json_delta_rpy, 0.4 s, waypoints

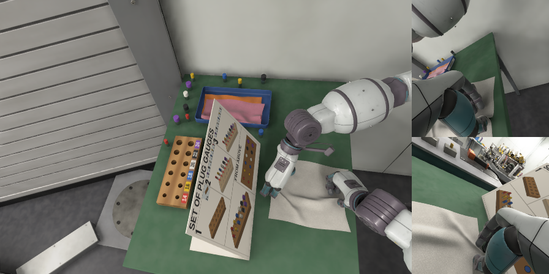R 891 45 19, 5 -3 -100, 57 82 1, 17, tips 22 41 151, 30 77 153, 6 79 153. L 694 71 20, 5 1 -100, -28 96 0, 17, tips 22 -43 151, 30 -80 153, 6 -80 153. Base. Camera 968 414 945, 17 -51 -84, -98 -11 -14

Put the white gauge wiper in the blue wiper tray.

{"right": {"position": {"x": 0.2, "y": 0.8, "z": -3.2}, "rotation": {"roll": 0.1, "pitch": -0.1, "yaw": 0.1}, "grip": 0.32, "thumb": {"thumb_x": -0.9, "thumb_y": -11.2, "thumb_z": 2.7}, "index": {"index_x": -0.1, "index_y": 12.6, "index_z": 1.9}, "middle": {"middle_x": 0.0, "middle_y": 6.0, "middle_z": 2.0}}, "left": {"position": {"x": -0.4, "y": 2.0, "z": -4.6}, "rotation": {"roll": 0.3, "pitch": 0.2, "yaw": 0.0}, "grip": 0.19, "thumb": {"thumb_x": -0.4, "thumb_y": 6.0, "thumb_z": 1.6}, "index": {"index_x": 0.0, "index_y": 1.5, "index_z": 0.4}, "middle": {"middle_x": 0.0, "middle_y": 1.0, "middle_z": 1.0}}, "base": {"forward": -0.1, "left": 0.1, "turn_left": 0.0}}
